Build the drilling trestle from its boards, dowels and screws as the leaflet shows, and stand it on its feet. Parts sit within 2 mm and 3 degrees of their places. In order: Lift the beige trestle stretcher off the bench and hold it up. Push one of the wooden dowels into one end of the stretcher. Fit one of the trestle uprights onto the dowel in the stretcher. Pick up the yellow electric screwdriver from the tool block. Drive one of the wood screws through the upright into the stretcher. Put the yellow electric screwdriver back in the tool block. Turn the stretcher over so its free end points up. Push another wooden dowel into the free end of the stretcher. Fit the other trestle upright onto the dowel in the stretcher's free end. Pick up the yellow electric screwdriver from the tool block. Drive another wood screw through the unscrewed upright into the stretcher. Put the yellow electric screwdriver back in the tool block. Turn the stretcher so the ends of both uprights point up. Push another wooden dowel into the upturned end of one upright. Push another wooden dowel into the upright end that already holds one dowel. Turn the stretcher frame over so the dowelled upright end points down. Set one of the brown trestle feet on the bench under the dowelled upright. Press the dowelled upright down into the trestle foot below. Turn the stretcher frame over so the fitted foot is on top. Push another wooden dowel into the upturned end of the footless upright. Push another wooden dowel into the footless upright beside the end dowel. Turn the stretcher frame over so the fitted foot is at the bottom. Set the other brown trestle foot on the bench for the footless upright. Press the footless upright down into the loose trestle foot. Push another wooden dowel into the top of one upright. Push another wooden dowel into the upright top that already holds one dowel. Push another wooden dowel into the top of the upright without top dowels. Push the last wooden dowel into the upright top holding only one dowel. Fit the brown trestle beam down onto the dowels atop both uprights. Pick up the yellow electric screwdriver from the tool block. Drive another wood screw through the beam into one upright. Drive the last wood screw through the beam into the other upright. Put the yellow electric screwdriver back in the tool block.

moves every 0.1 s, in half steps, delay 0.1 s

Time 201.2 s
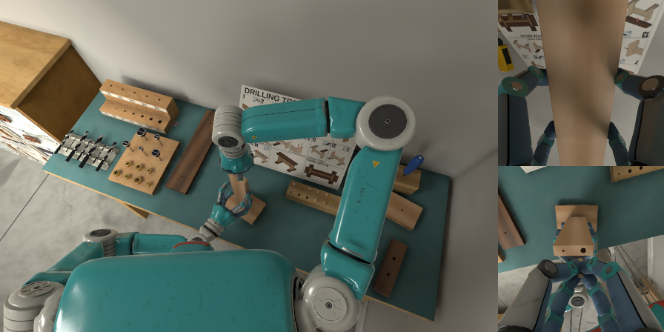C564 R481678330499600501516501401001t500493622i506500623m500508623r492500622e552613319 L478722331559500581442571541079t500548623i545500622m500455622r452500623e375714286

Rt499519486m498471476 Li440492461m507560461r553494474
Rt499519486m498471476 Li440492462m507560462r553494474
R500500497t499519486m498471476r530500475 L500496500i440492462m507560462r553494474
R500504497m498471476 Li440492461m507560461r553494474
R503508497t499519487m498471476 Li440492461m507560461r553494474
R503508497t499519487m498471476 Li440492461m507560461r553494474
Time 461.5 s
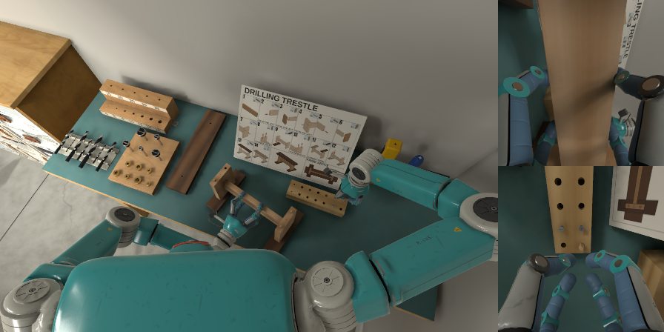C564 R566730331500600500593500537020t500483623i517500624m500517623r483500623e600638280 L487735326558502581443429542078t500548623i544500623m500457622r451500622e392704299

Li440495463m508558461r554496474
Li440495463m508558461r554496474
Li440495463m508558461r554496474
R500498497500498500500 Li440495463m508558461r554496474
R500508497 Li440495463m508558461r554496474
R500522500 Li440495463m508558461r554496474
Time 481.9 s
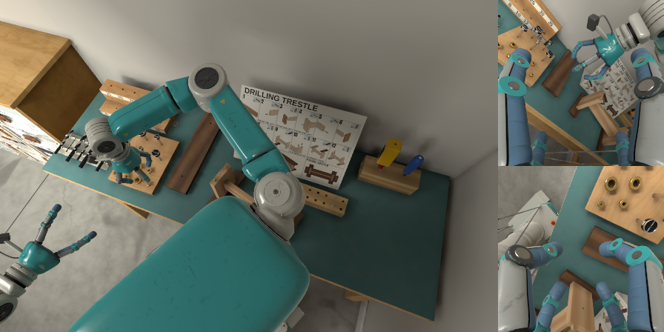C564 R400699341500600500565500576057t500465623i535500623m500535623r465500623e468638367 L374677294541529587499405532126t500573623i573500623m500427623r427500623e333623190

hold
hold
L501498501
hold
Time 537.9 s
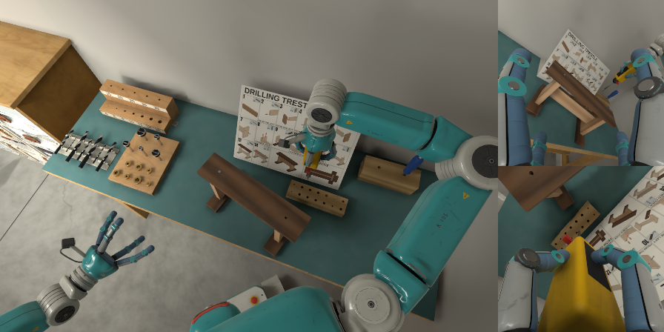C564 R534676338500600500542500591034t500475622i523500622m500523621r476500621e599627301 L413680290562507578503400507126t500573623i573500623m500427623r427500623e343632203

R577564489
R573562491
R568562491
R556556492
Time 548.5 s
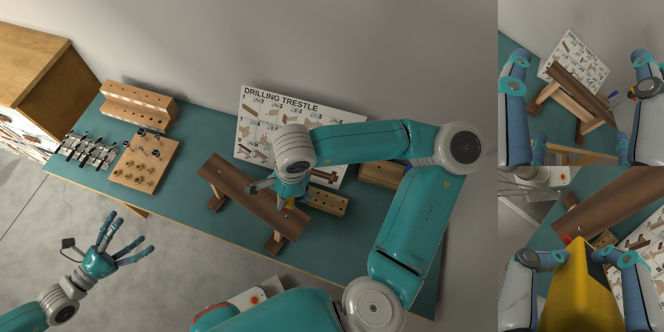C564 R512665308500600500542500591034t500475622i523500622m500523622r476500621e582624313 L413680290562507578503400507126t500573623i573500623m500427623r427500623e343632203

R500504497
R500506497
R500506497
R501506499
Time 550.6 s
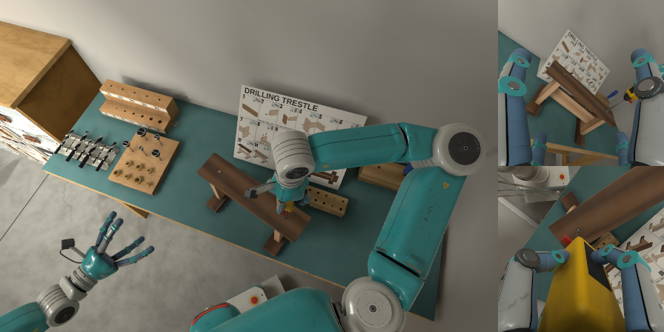C564 R511669308500600500542500591034t500475622i523500621m500523621r476500621e583626313 L413679290562507578503400507126t500573623i573500623m500427623r427500623e343632203

hold
R503518500
R503518500
hold
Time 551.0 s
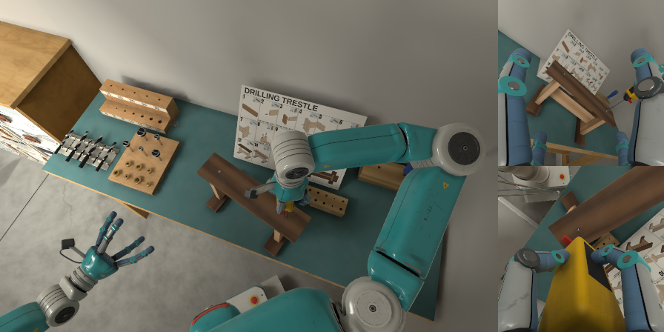C564 R511670308500600500542500591034t500475621i523500621m500523621r476500621e583626313 L413680290562507578503400507126t500573623i573500623m500427623r427500623e343632203

R503518500
hold
R504518498
hold
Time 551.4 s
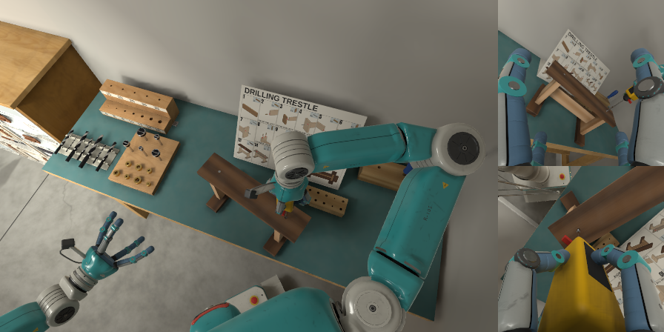C564 R511670308500600500542500591034t500475621i523500621m500523621r476500621e583626313 L413679290562507578503400507126t500573623i573500623m500427623r427500623e343632203

hold
R503518500
hold
hold
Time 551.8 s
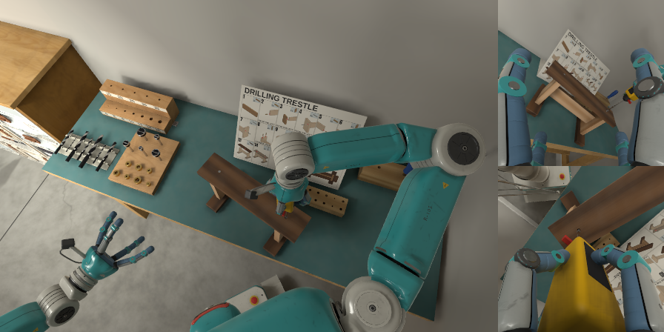C564 R511671308500600500542500591034t500475621i523500621m500523621r476500621e583626313 L413679290562507578503400507126t500573623i573500623m500427623r427500623e343632203

R504518501
hold
R503518500
hold
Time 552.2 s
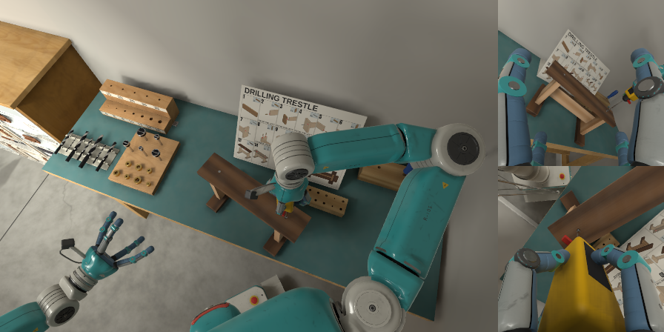C564 R511671308500600500542500591034t500475621i523500621m500523621r476500621e583626313 L413679290562507578503400507126t500573623i573500623m500427623r427500623e343632203

hold
R503518500
hold
R504518498
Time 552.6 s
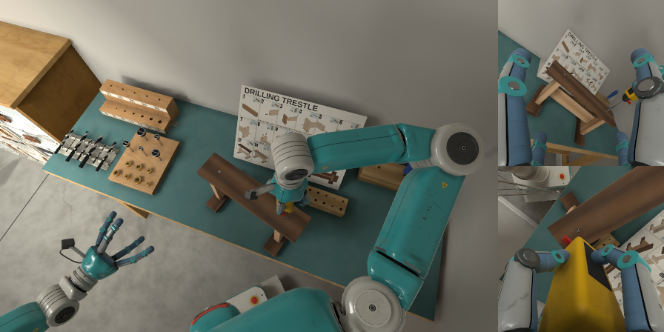C564 R511671308500600500541500591034t500475621i523500621m500523621r476500621e583627313 L413679290562507578503400507126t500573623i573500623m500427623r427500623e343632203

hold
R504518501
R504518501
hold
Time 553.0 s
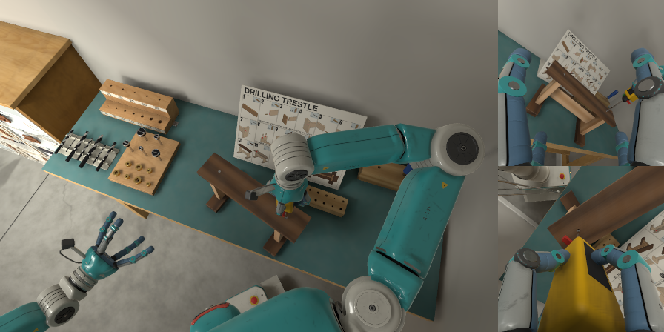C564 R511672308500600500541500591034t500475621i523500621m500523621r476500621e583627313 L413679290562507578503400507126t500573623i573500623m500427623r427500623e343632203

R503518500
R503518500
R504518498
R504518498
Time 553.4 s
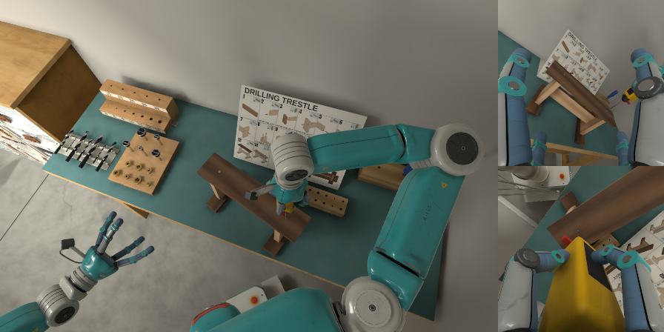C564 R511672308500600500541500591034t500475621i523500621m500523621r476500621e583627313 L413679290562507578503400507126t500573623i573500623m500427623r427500623e343632203

hold
R503518500
R503520500
hold
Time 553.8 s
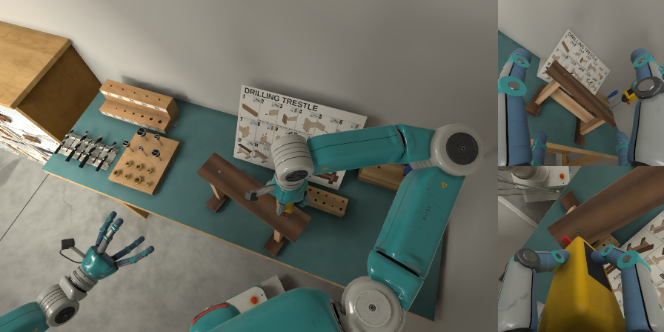C564 R511672308500600500541500591034t500475621i523500621m500523621r476500621e583627313 L413679290562507578503400507126t500573623i573500623m500427623r427500623e343632203

hold
hold
hold
R504518501
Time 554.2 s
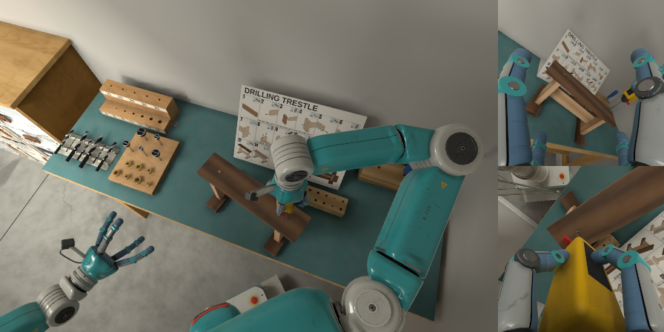C564 R511673308500600500541500591034t500475621i523500621m500523621r476500621e583627313 L413679290562507578503400507126t500573623i573500623m500427623r427500623e343632203

hold
R503520500
hold
hold
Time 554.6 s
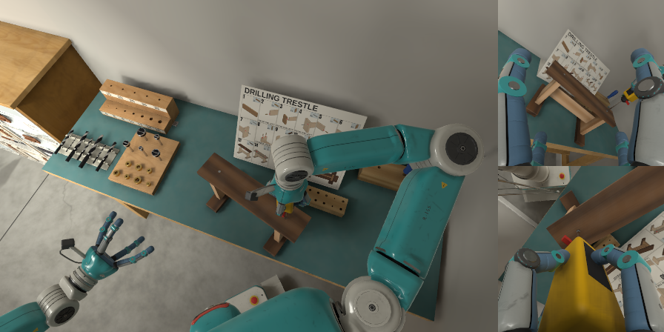C564 R511673308500600500541500591034t500475621i523500621m500523621r476500621e583627313 L413679290562507578503400507126t500573623i573500623m500427623r427500623e343632203

hold
hold
hold
R506518500
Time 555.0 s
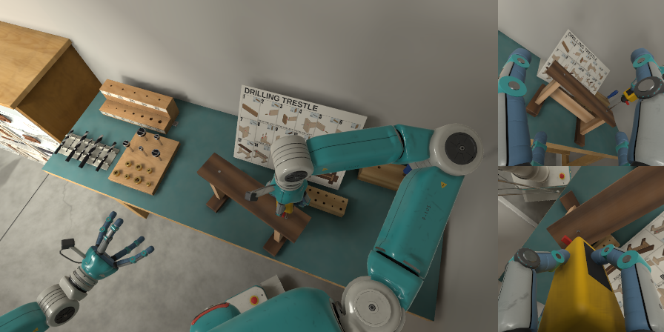C564 R511673308500600500541500591034t500475621i523500621m500523621r476500621e583627313 L413679290562507578503400507126t500573623i573500623m500427623r427500623e343632203

hold
R503518500
R503520500
hold
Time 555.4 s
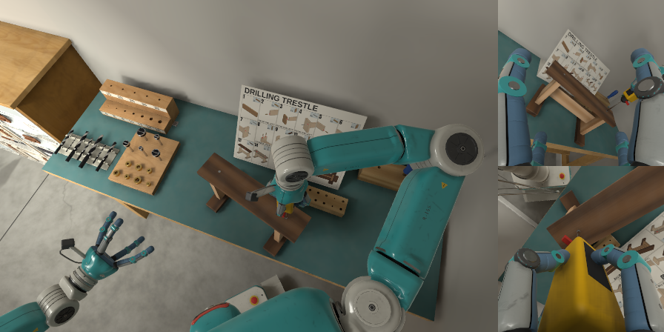C564 R511673308500600500541500591034t500475621i523500621m500523621r476500621e583627313 L413679290562507578503400507126t500573623i573500623m500427623r427500623e343632203

hold
hold
hold
hold
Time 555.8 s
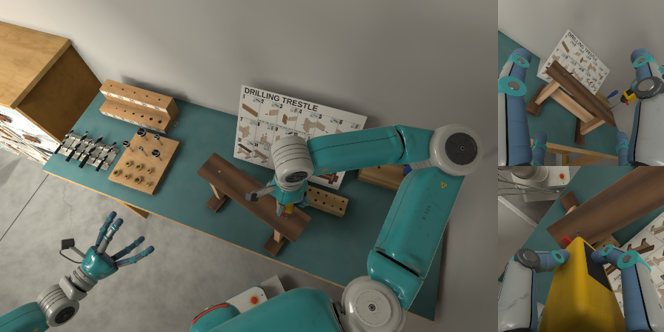C564 R511673308500600500541500591034t500475621i523500621m500523621r476500621e583628313 L413679290562507578503400507126t500573623i573500623m500427623r427500623e343632203

hold
hold
R503518500
hold
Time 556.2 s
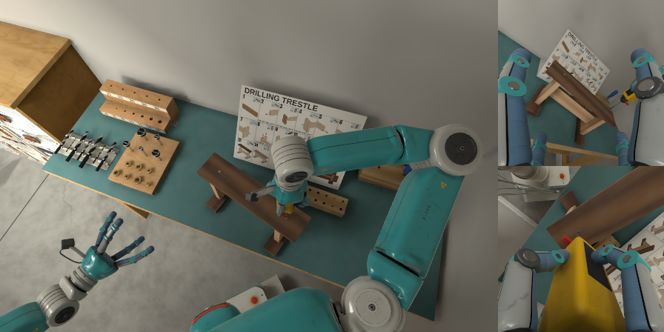C564 R511674308500600500541500591034t500475621i523500621m500523621r476500621e583628313 L413679290562507578503400507126t500573623i573500623m500427623r427500623e343632203

hold
R504518501
hold
hold
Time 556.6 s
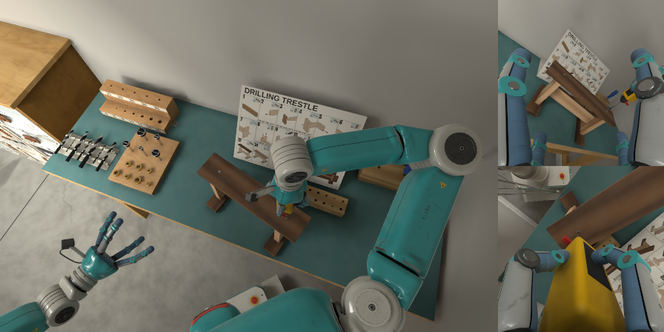C564 R511674308500600500540500591034t500475621i523500621m500523621r476500621e583628313 L413679290562507578503400507126t500573623i573500623m500427623r427500623e343632203

hold
hold
hold
R503520500
hold
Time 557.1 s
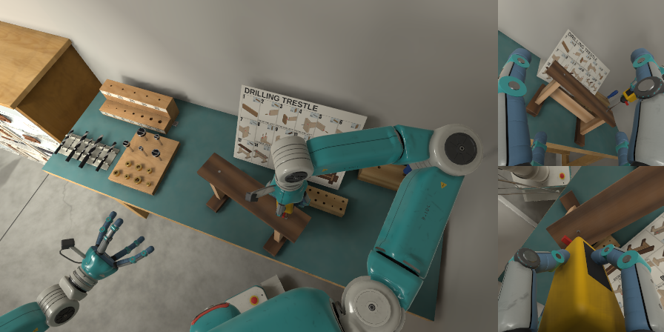C564 R511674308500600500540500592034t500475621i523500621m500523621r476500621e583628313 L413679290562507578503400507126t500573623i573500623m500427623r427500623e343632203

hold
R506518500
hold
hold
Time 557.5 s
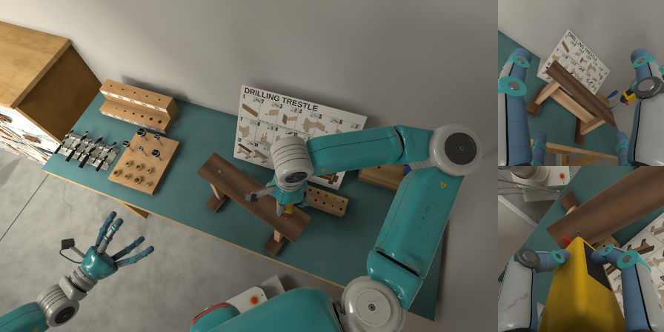C564 R511674308500600500540500592034t500475621i523500621m500523621r476500621e583628313 L413679290562507578503400507126t500573623i573500623m500427623r427500623e343632203

hold
R504478501
R504444501
R500446500
R498470496
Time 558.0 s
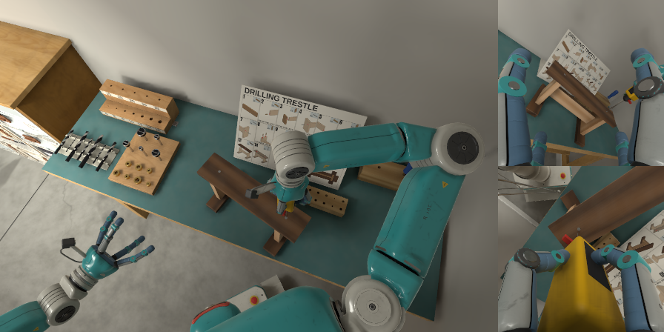C564 R512667308500600500542500591034t500475621i523500622m500523621r476500621e583625313 L413680290562507578503400507126t500573623i573500623m500427623r427500623e343632203

R500484497
R509486502
R536490519
R564494537
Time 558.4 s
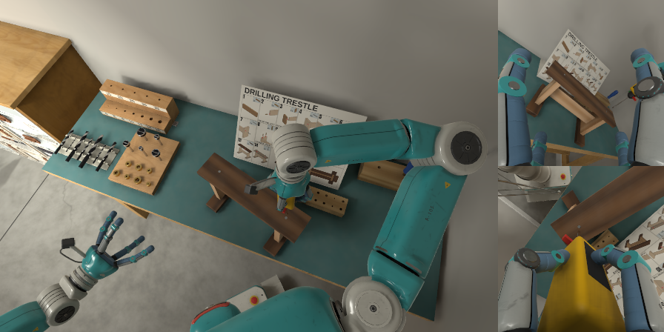C564 R512664308500600500542500591034t500475621i523500622m500523622r476500621e583624312 L413679290562507578503400507126t500573623i573500623m500427623r427500623e343632203

R579496544
R582496547
R585496550
R590496552500502500500
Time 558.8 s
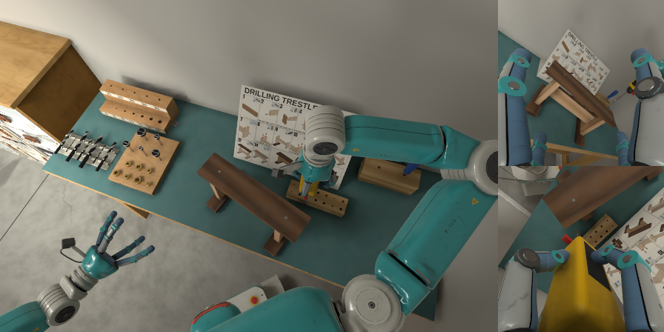C564 R530664319500600500542500591034t500475621i523500622m500523622r476500621e600624298 L413679290562507578503400507126t500573623i573500623m500427623r427500623e343632203

R595496554
R596496555
R593502555501500501500
R590508555
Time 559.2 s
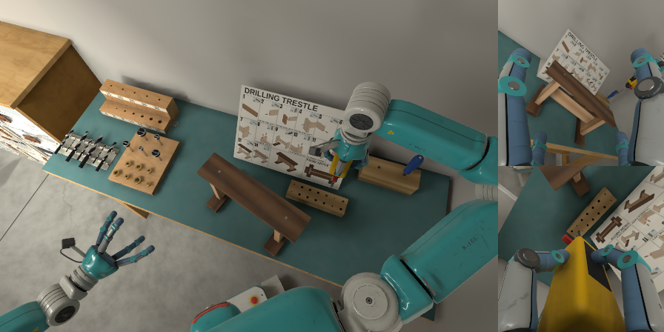C564 R548664330500600500543500590034t500475621i523500622m500523622r476500621e607623289 L413679290562507578503400507126t500573623i573500623m500427623r427500623e343632203

R589520554
R586530551
R586538548
R585542550
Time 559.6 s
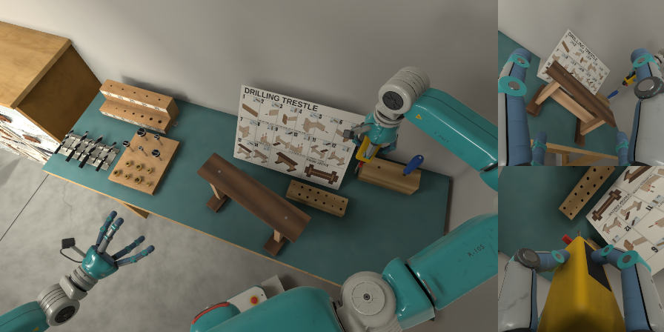C564 R568669342499600500543501590034t500475621i523500622m500523622r476500621e610622283 L413679290562507578503400507126t500573623i573500623m500427623r427500623e343632203

R582544547
R580542546500502500500
R574540543
R566538538
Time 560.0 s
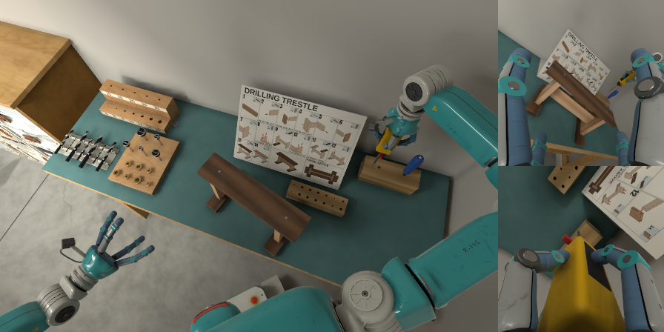C564 R587679353499600500544501590034t500475621i523500622m500523622r476500621e610625284 L413679290562507578503400507126t500573623i573500623m500427623r427500623e343632203

R550534529
R535530521
R520522510
R509514502
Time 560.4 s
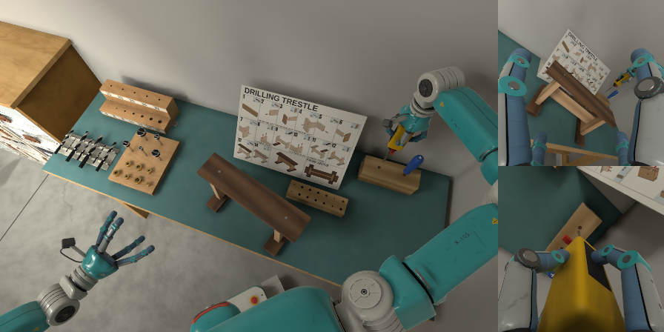C564 R599689360499600500544501590034t500475621i523500622m500523622r476500621e609629289 L413679290562507578503400507126t500573623i573500623m500427623r427500623e343632203

R503504500501500501500
hold
hold
R500506497
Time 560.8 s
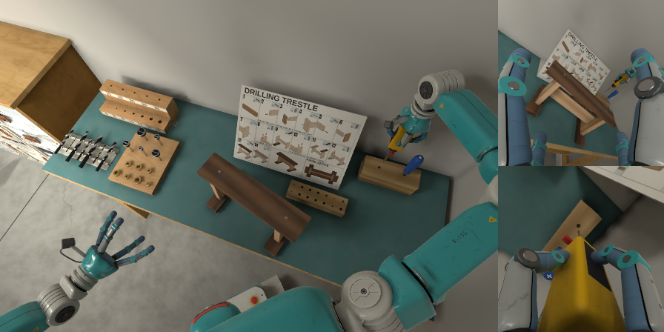C564 R599691361498600500544500590034t500475621i523500622m500523622r476500621e609630289 L413679290562507578503400507126t500573623i573500623m500427623r427500623e343632203

R498520496
R498528496
R498526496
R497514497
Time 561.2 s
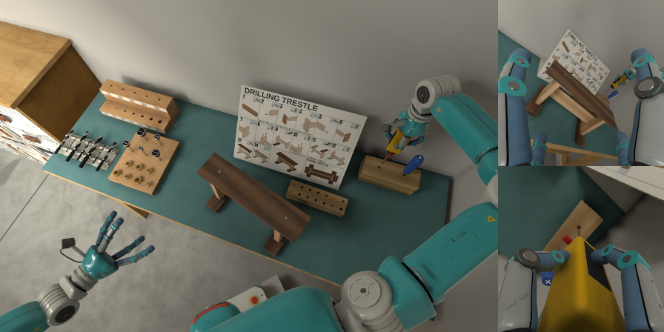C564 R599695360498600500544500590034t500475621i523500622m500523622r476500621e609630289 L413679290562507578503400507126t500573623i573500623m500427623r427500623e343632203

R499500499
hold
hold
R501496499
R501500499
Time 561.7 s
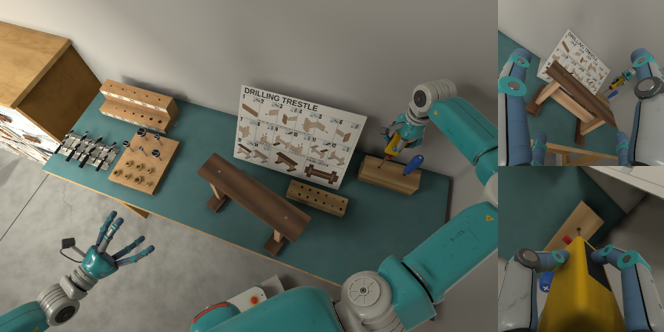C564 R599698360498600500544500590034t500475621i523500622m500523622r476500621e609631289 L413679290562507578503400507126t500573623i573500623m500427623r427500623e343632203

R500502497
R500502497
R501502499
R501504499
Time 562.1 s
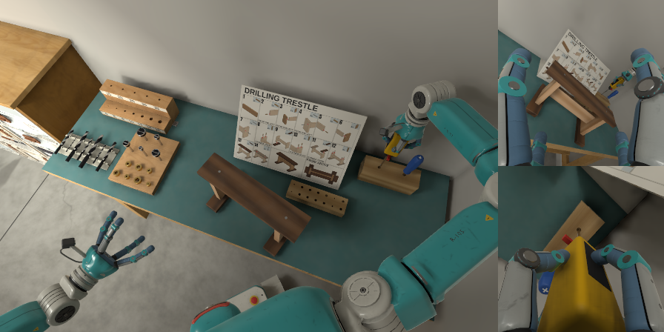C564 R599699360498600500544500590034t500475621i523500622m500523622r476500621e609631289 L413679290562507578503400507126t500573623i573500623m500427623r427500623e343632203

R500506497
R499506499
R500506500
R501506499
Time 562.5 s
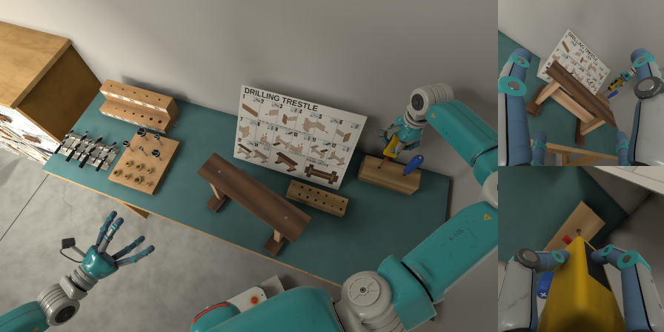C564 R599701360498600500544500590034t500475621i523500622m500523622r476500621e609632290 L413679290562507578503400507126t500573623i573500623m500427623r427500623e343632203

R500504497
R500504497
R501502499
hold
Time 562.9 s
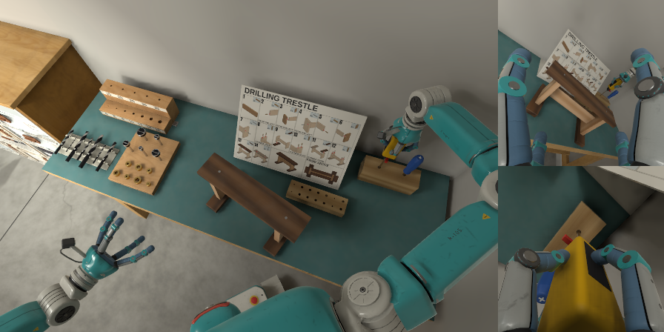C564 R599704360498600500544501590034t500475621i523500622m500523622r476500621e609633290 L413679290562507578503400507126t500573623i573500623m500427623r427500623e343632203

hold
R500496497
hold
R500500497
R501510499
R501524499
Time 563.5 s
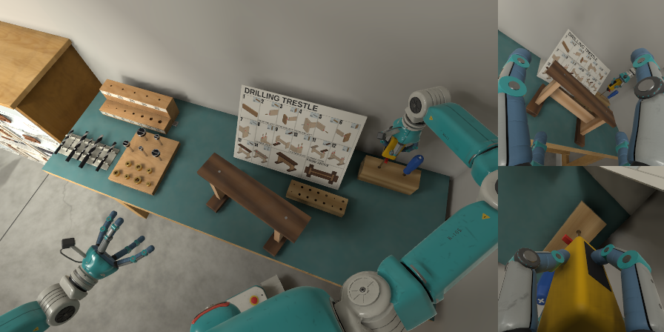C564 R599705360498600500544500590034t500475621i523500622m500523622r476500621e609633290 L413679290562507578503400507126t500573623i573500623m500427623r427500623e343632203

R501534499
R499536499
R499530499
R501518499
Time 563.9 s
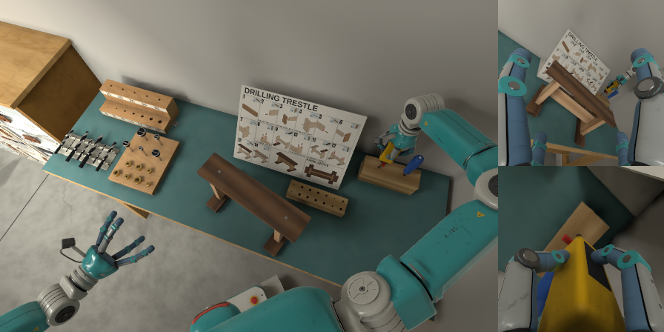C564 R599713360498600500544501590034t500475621i523500622m500523622r476500621e609636292 L413680290562507578503400507126t500573623i573500623m500427623r427500623e343632203

R501510499
R500506500
R500502500
hold
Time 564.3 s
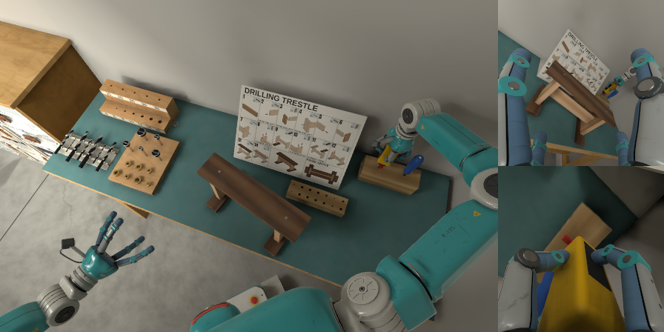C564 R599715360498600500544501590034t500475621i523500622m500523621r476500621e609637292 L413679290562507578503400507126t500573623i573500623m500427623r427500623e343632203

hold
R501500499t500532479i458500467m500458466r542500467
R501502499t500512495i482500493m500482493r518500493
R500500500t500499500i500500501m500500501r500500501
R500496500t500498500i502500500m500501500r499500500
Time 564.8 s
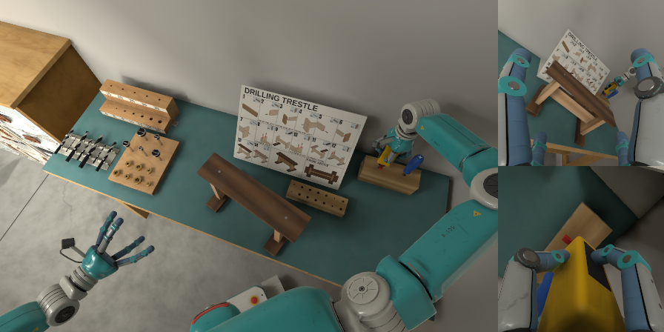C564 R599716360498600500544500590036t500474622i524500622m500524622r475500622e609637292 L413679290562507578503400507126t500573623i573500623m500427623r427500623e343632203

Rt500497500i502500500m500502500r498500500
R501492499t500497499i503500499m500503499r497500499
R501488499t500494500i507500500m500508500r495500500
R500482500t500495501i507500500r495500500
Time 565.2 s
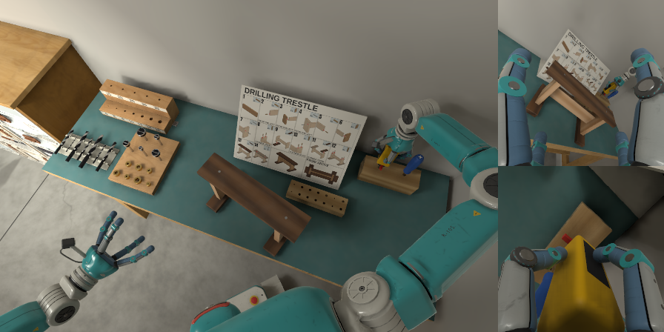C564 R599715360498600500544500590043t500470622i527500622m500527622r472500622e609637292 L413680290562507578503400507126t500573623i573500623m500427623r427500623e343632203

R499468499t500497502r496500501
R501454499t500499501
R501442499
R499436499r499500500
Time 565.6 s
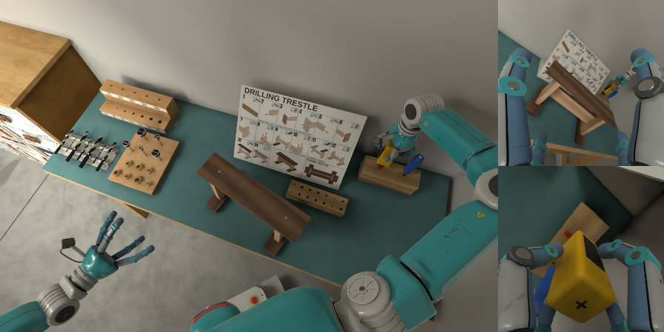C564 R599709360498600500544500590053t500466623i533500623m500533623r467500623e609635291 L413680290562507578503400507126t500573623i573500623m500427623r427500623e343632203

R498436496
R497438492
R486446477
R473456462
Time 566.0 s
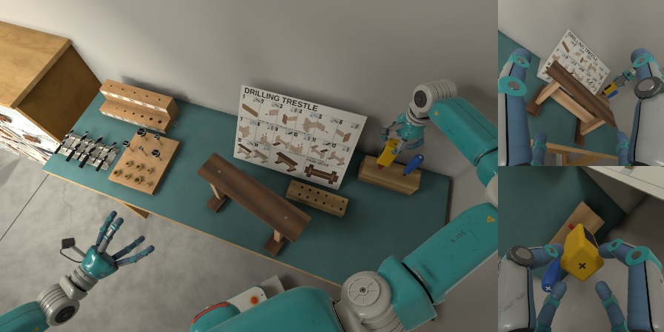C564 R598694359498600501544500590054t500466623i534500623m500533623r467500623e610629287 L413680290562507578503400507126t500573623i573500623m500427623r427500623e343632203

R460466442
R453474430
R454482429
R459486438
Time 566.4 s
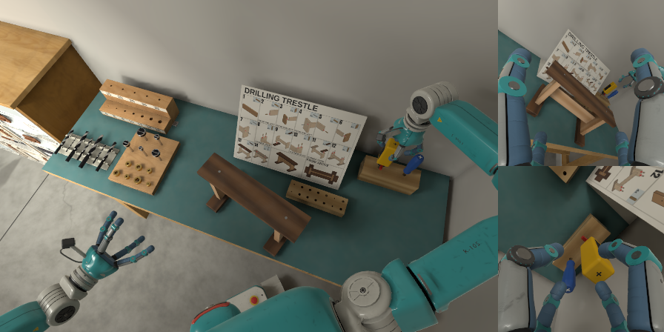C564 R589688346499600501544500590054t500466623i534500623m500533623r466500623e612620277 L413679290562507578503400507126t500573623i573500623m500427623r427500623e343632203

R471488455
R483492474
R492496488
hold
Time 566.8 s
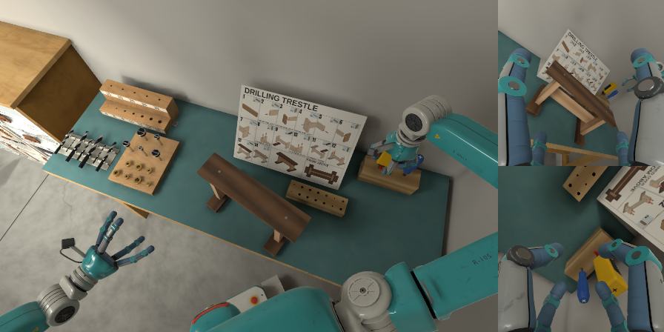C564 R583686338499600501544500590054t500466623i534500623m500533623r466500623e613617272 L413679290562507578503400507126t500573623i573500623m500427623r427500623e343632203

hold
hold
hold
hold
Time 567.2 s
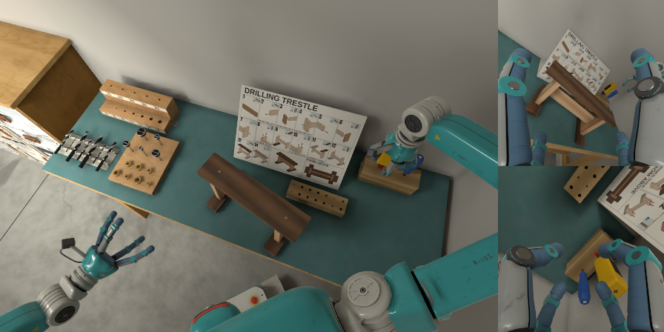C564 R583686338498600500544500590054t500466623i534500623m500533623r466500623e613617273 L413679290562507578503400507126t500573623i573500623m500427623r427500623e343632203

hold
hold
hold
hold
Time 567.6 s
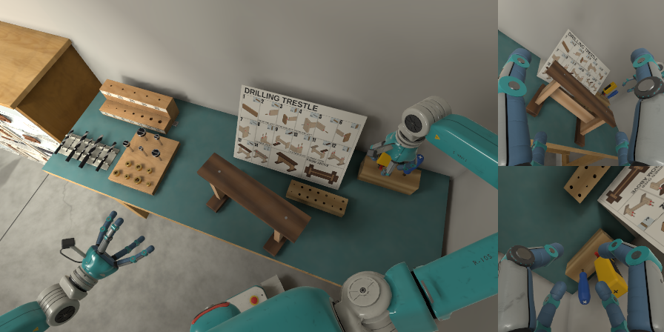C564 R583686338498600500544500590054t500466623i534500623m500533623r466500623e613617273 L413679290562507578503400507126t500573623i573500623m500427623r427500623e343632203

done
